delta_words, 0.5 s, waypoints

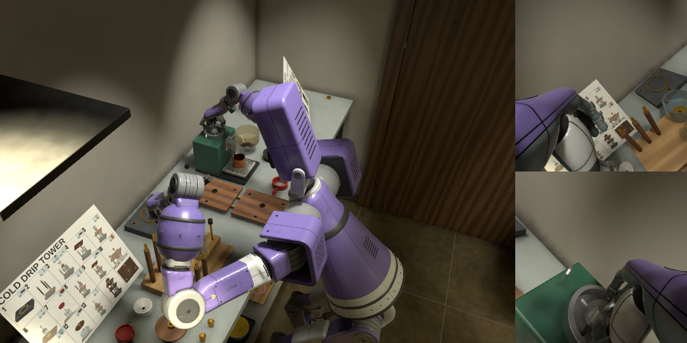R -184 1131 1652, 0 100 0, -99 0 15, 19, tips 16 23 107, 17 69 108, 6 45 63, -11 43 56. L -249 929 901, 0 100 0, 85 0 -53, 43, tips 15 -18 124, 24 -75 126, 6 -76 125, -10 -40 66. Base. Camera 1313, 0 64 77, 100 -1 0

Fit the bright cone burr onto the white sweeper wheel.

R down 2 open 7t499496499i499505500m500500500r500500500 L away 1 close 1t500499500i500501500r500500500 B500500500
